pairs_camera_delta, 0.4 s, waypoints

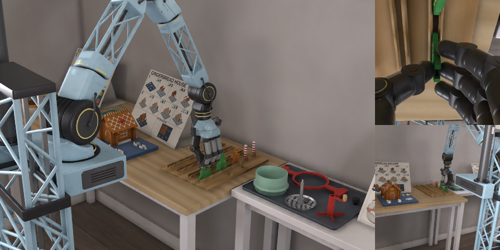R 69 142 1956, 6 96 29, 71 17 -69, 2, tips 0 -15 175, 30 8 177, 0 11 179, -30 7 177. Camera 908, 1 -94 -35

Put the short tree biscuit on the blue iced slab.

position x=-16 y=-30 z=+7 rotation rx=+0.1 ry=-4.7 rz=-2.1 grip=-2 thumb thumb_x=+0 thumb_y=+5 thumb_z=-2 index index_x=+0 index_y=-1 index_z=+0 middle middle_x=+0 middle_y=-6 middle_z=-2 ring ring_x=+0 ring_y=-2 ring_z=+0
